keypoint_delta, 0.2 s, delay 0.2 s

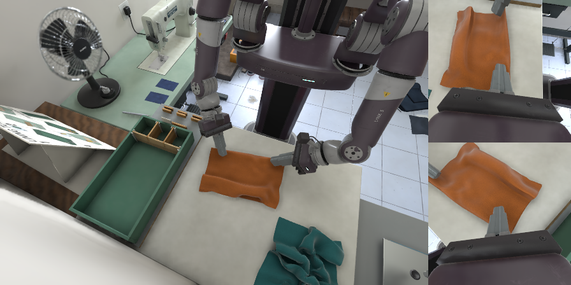R 3 613 359, 22 78 -58, -87 -11 -48, 0. L 176 613 320, -71 67 20, 36 11 93, 0. Base. Camera 657, -3 84 54, 100 4 0

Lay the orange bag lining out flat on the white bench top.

R509524508487499493486499496 L501523509500499500499499501 B500500500
